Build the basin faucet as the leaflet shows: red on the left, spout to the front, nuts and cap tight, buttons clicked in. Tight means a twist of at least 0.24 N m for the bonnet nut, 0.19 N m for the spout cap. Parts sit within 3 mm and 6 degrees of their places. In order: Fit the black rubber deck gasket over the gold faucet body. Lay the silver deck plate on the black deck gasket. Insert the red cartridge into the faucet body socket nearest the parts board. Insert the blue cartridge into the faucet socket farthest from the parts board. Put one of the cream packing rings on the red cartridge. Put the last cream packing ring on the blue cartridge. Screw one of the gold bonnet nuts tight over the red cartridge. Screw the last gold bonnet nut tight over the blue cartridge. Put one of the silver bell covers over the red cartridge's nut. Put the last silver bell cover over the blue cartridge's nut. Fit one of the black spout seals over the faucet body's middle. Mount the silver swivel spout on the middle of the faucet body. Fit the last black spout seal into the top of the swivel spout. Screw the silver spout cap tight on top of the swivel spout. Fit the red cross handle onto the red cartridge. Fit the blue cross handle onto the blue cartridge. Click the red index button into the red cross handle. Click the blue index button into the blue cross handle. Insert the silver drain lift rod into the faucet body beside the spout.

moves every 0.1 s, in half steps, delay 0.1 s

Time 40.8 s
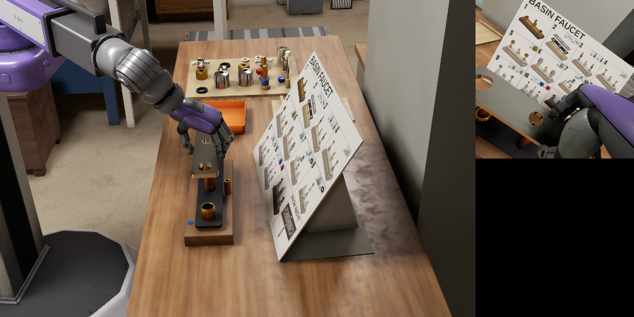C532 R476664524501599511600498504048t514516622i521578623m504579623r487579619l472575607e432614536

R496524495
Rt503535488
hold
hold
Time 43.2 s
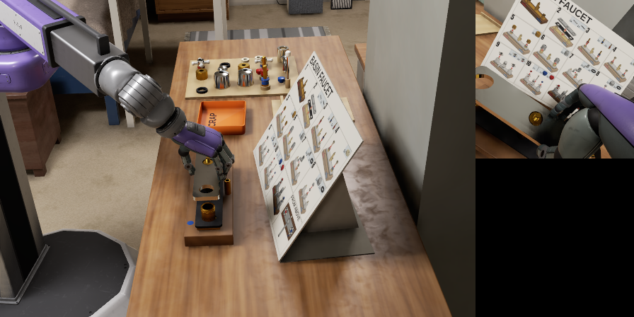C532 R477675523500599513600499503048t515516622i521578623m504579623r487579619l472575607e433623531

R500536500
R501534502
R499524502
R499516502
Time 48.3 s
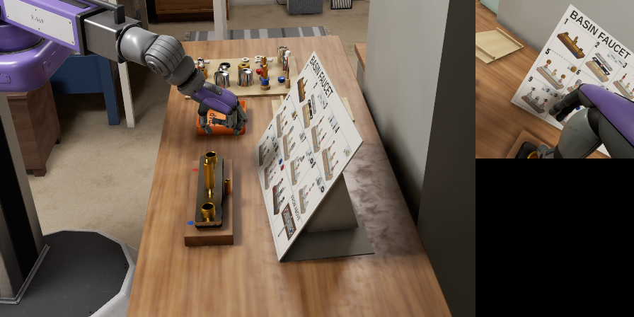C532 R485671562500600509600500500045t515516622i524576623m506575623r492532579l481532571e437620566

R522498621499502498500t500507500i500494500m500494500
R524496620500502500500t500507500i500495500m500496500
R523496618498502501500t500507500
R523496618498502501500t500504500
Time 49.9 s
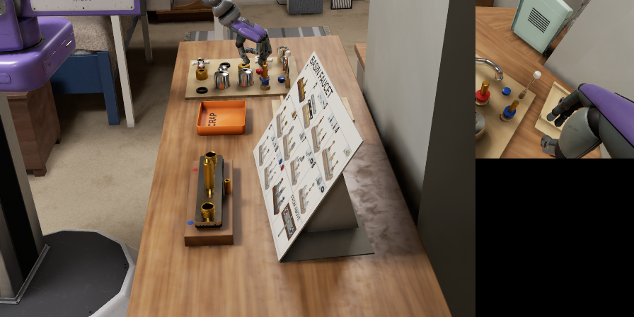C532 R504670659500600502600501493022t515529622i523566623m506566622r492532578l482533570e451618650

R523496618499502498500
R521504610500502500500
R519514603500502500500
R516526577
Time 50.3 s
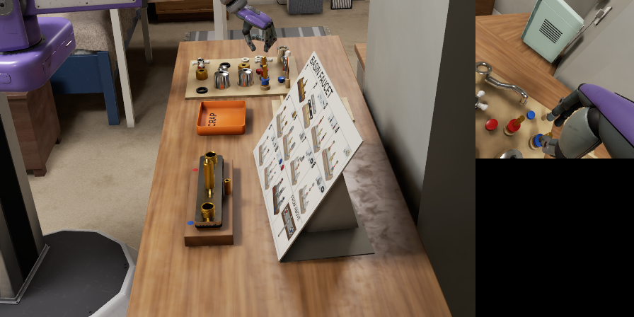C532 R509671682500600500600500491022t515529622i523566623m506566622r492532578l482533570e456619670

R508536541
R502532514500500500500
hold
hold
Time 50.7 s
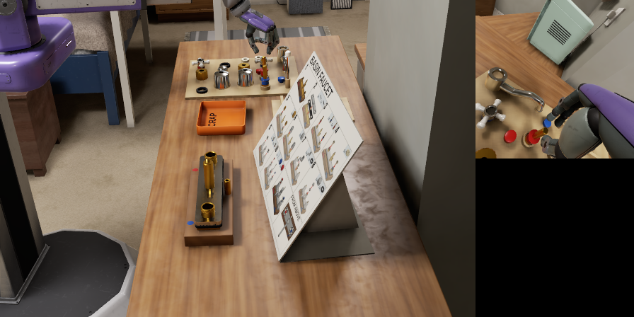C532 R511677691500600500600500491022t515529622i523566623m506566622r492532578l482533570e459624680

R498498499
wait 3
R499498496
R498498494
hold
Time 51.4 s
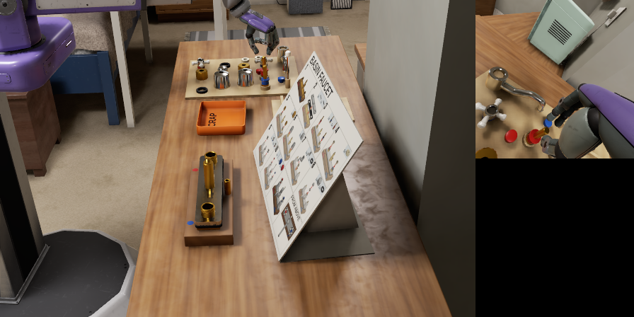C532 R511677691500600500600500491022t515529622i523566623m506566622r492532578l482533570e459624680

hold
hold
R499512498
R499528498
R499538498
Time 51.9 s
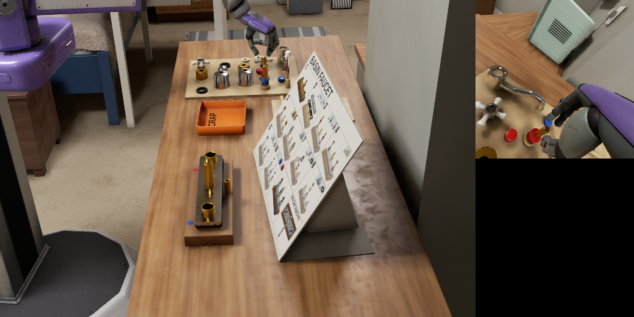C532 R511679690500600500600500491022t515529622i523566623m506566622r492532578l482533570e459625680

R499538498
R499536498
R499528498
R498516499
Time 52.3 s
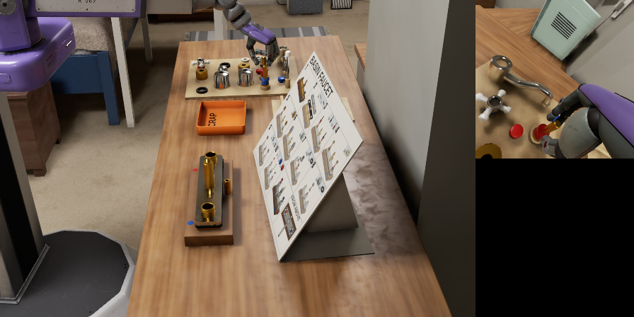C532 R511687690500600500600500491022t515529622i523566623m506566622r492532578l482533570e460632680

hold
hold
hold
R499496498500502500500t500504500i500498501m500498501
Rt500506500i500496500m500496501
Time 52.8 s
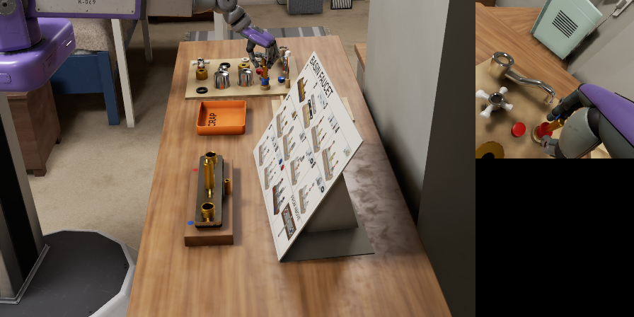C532 R511688690500600500600500491022t515529622i523566623m506566622r492532578l482533570e460634680

Ri500495500m500496500
Rt500505500i500495499m500494500
R499498498500498500500t500504500i500495499m500494500
Rt500504500m500495500
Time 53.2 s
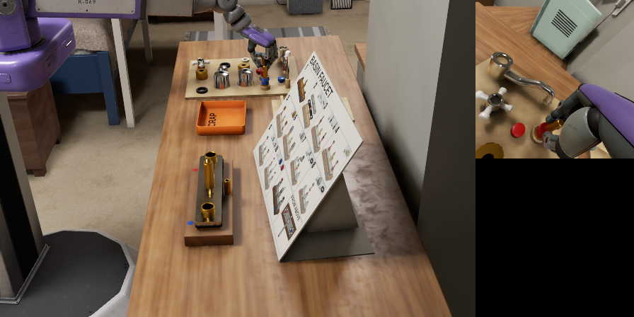C532 R511688690500600500600500490010t515535622i523560622m506560623r492532578l482533570e460633680

Rt500505500m500494500
R498498499t500500499i500503501m500494500
Rt500504498i500498500m500498499
Rt500510496i499495499m500497497r500499497l501499498
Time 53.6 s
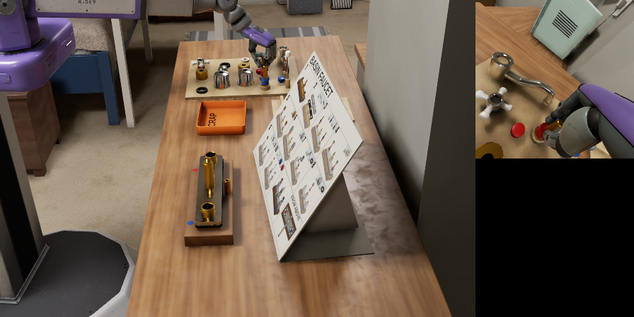C532 R511688690500600500600500491006t516536622i524560622m506555624r492532578l482533570e460633680

Rm500497497r500499496l501499496
Rt501510497m500496498r500499496l502499496
Ri499495499r500499496l502499496
Rt502510496i499494498m499496498r500499496l502500496
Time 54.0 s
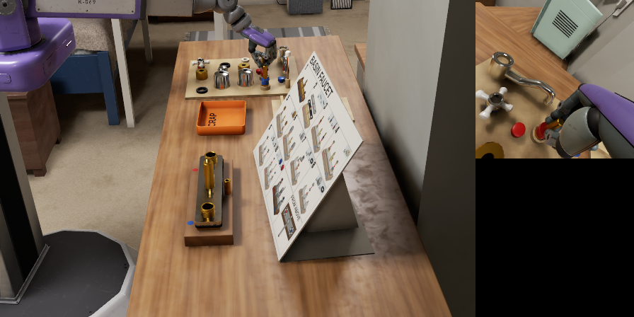C532 R511688690500600500600500491003t515539622i524559622m506555622r492531575l483531566e460634680

Rr500499496l501499496
Rt502511496i499493498m500495498r500499496l501499496
Ri498492498r500499496l500499496
R498494499i498491498m500497499r500499496
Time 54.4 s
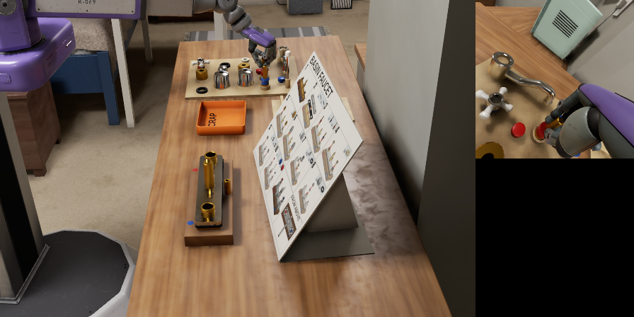C532 R511688690500600500600500491001t515540621i524559622m506553622r492529570l484530561e460634680

R498482499t501511496r500499496
R499468498t502512495r500500496l500501499
R499462498m500499500r500500496l501501499
R498468499t503513494i498491497l501501499
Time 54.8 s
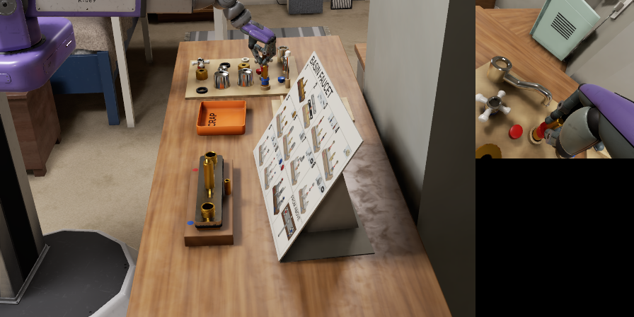C532 R511684690500600500600500491001t515539622i524558622m506552622r492529566l483530558e460631680

R498480499t503514494m500498499r500500497
Ri498490497
R499496498
Ri497489497
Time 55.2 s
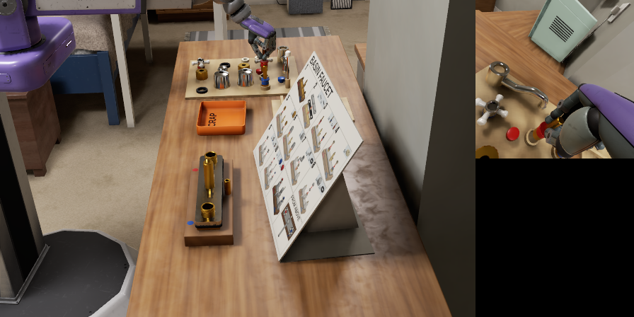C532 R511681690500600500600500491000t515540621i525559622m506552622r492529564l483531556e460628680

hold
R497482497
R498456492
R495430474501502498500
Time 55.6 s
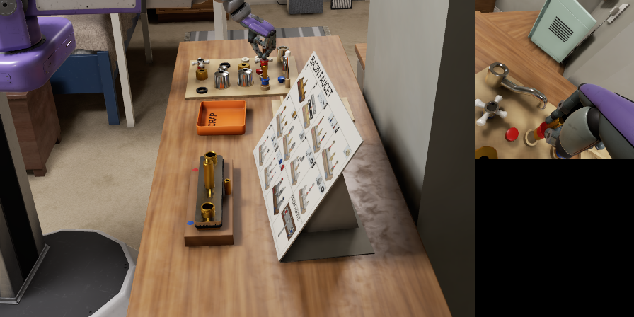C532 R511679690500600500600500491000t515540621i524559622m506552621r492529564l483531556e460627680

R490414451
R484418423500504500500m500499500
R480436402500506500500
R479460390500506500500
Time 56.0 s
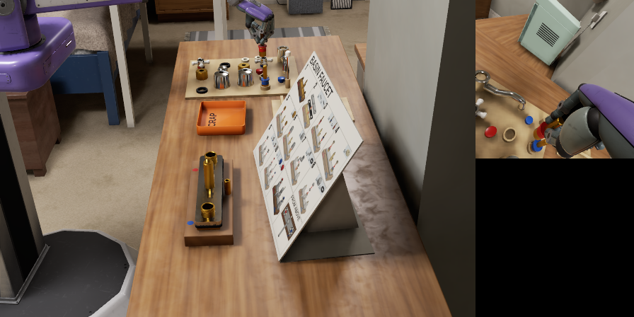C532 R509664679500600500599500489000t515540621i524559622m506552622r492529564l483531556e457615673

R479478383500506500500
R479490381500506500500
R479496381500506500500
R476500380500506500500m501500500
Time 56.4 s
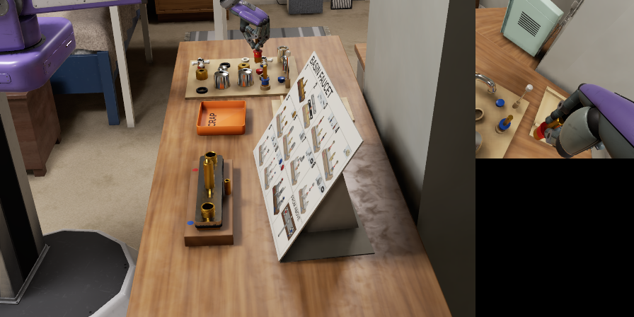C532 R505660656501600501599500485000t515540621i524559622m506552622r492529564l483531556e452610654

R474502380500506500500
R473502381498508499500
R471502383498508499500
R469502382500506500500
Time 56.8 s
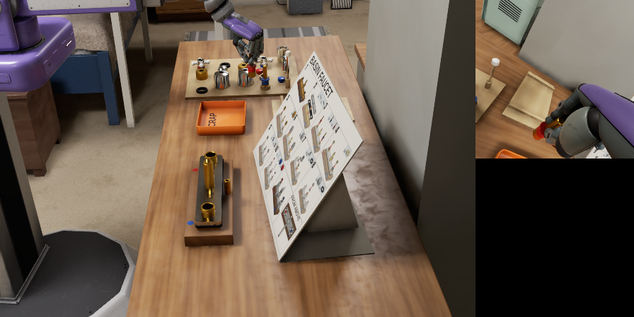C532 R500661632501600501598499480000t515540621i524559622m506552622r492529564l483531556e447611636

R467502383500506500500
R465502383500506500500
R463504386498506501500
R463504384498506501500m500501500
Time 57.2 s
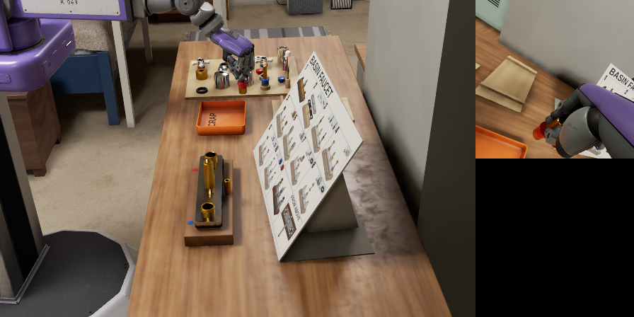C532 R494662609501600502597499477000t515540621i524559622m506552622r492529564l483531556e441612618

R461502384498506501500
R459502385500508500500
R458502387500508500500
R458502387
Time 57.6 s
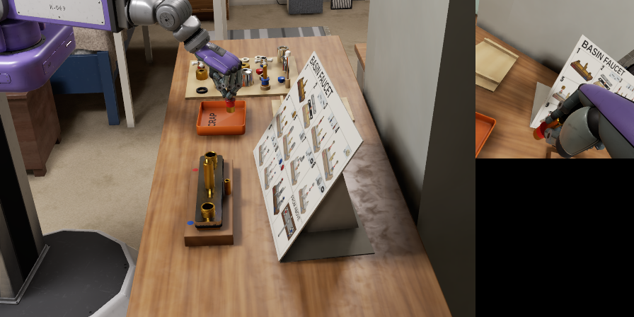C532 R486663586501600502596499472000t515540621i524559622m506552622r492529564l483531556e435612601

R458502387498506501500
R461510393498506501500
R464520402500506500500
R473530427
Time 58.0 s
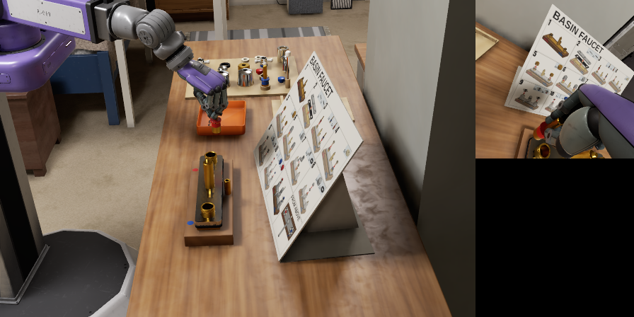C532 R478664563502600502595499469000t515540621i524559622m506552622r492529564l483531556e429614583

R484538459498504501500
R494532485
R498516499
hold
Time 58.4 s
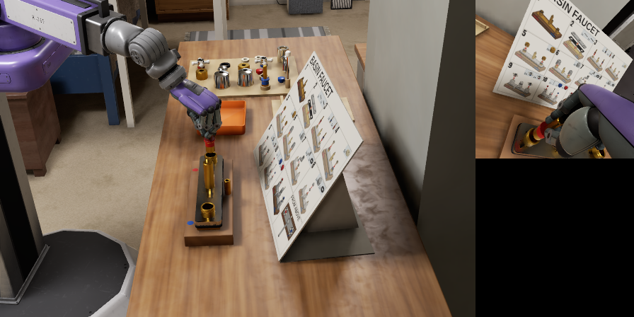C532 R475671556502600502594499467000t515540621i524559622m506552622r492529564l483531556e427619575

hold
hold
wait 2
R501498502t504514494i498488497
hold
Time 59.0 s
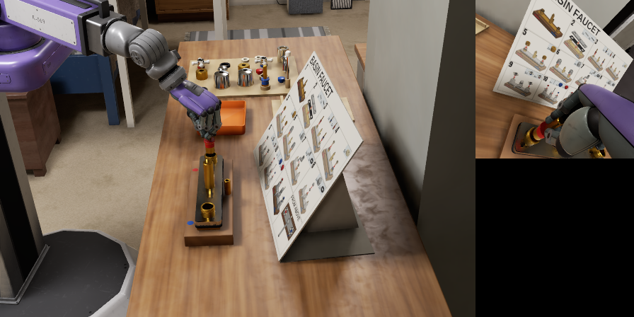C532 R475671556501600501594499467000t515540621i524559622m506552622r492529564l483531556e427620576

hold
hold
R500502500
R500506500501500502500
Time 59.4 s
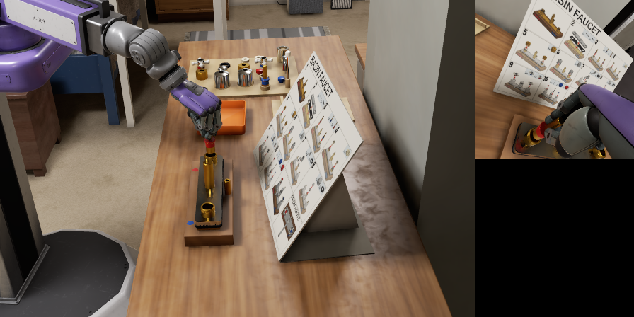C532 R475671556501600501594499467000t515540621i524559622m506552622r492529564l483531556e427620576

R500510500
R498512501
R498512501
R498512501
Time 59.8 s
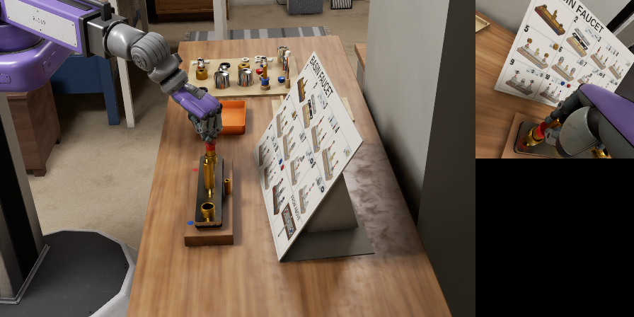C532 R475674556501600502594500467000t515540621i524559622m506552622r492529564l483531556e427621576

hold
hold
hold
R500510500
R500524500
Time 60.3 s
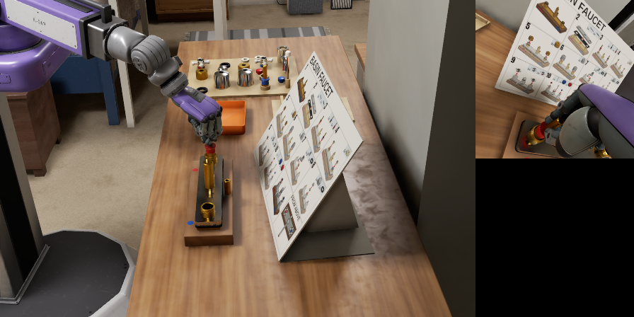C532 R475675556501600502594500467000t515540621i524559622m506552622r492529564l483531556e427623576

R500528500
R498522501
R498512501
hold
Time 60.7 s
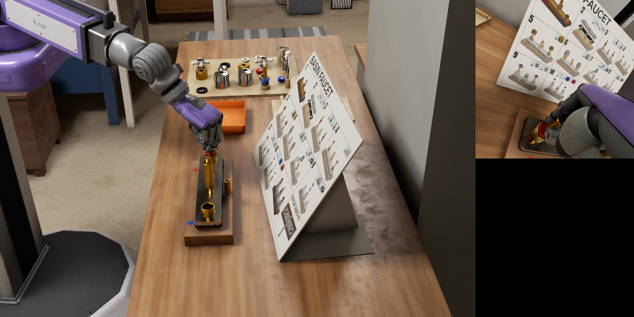C532 R475680556501600502594500467000t515540621i524559622m506552622r492529564l483531556e428627576

hold
Rt504511495i498491497
R500502500500502500500t501504499i499497499r500500499
Rt500499500i500501500r500500501l500500501
R498498501500500500500m500501500r499500500l499500500
R498476501t500499500i500501500m500502500r500500499l501500500
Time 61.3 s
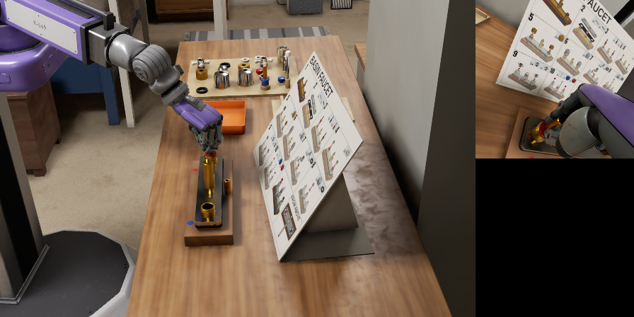C532 R475681556501600502594500466002t515539622i525559622m506552622r493529565l483531556e428627576

R500450500i500501500m500502500r500500499l501500500
R500442500t500497499i499502500m500504500
R498452501t500494500i499505501m500509501r500500503l500499504
R498472501i499504500r499501507l499500508
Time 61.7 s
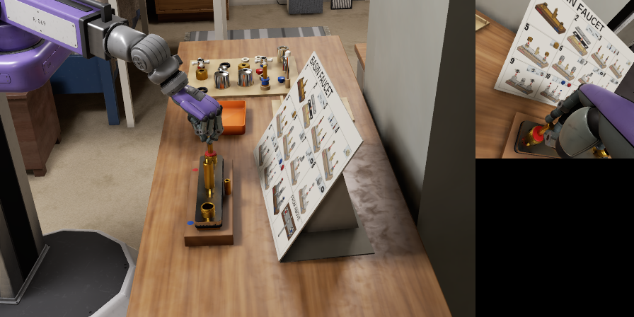C532 R475673556501600501594500466006t515537622i525561623m506555622r492529565l483531556e427621576

Ri500501500r499501505l499500506
R500498500i500499500r499500503l499502509
Rm500501500r500501503
Rr500501503l500501506
